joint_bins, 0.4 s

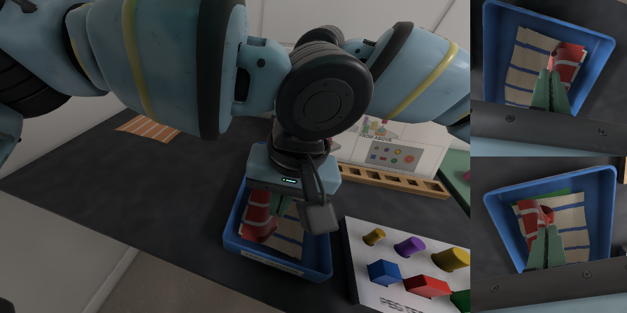R joints 134 23 -84 85 98 -99 -106, 561 -95 97, 1 2 -100, -19 -98 -2, 2. L joints 149 6 -94 104 115 -82 85, 384 -52 97, -1 -2 -100, 18 98 -2, 2. Torso joints 297. Base. Head 6 43. Camera 230 8 362, 73 7 -68, 10 -100 0

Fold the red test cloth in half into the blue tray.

125 138 122 139 127 136 128 7 123 118 124 126 121 134 134 7 128 128 128 128 128 128
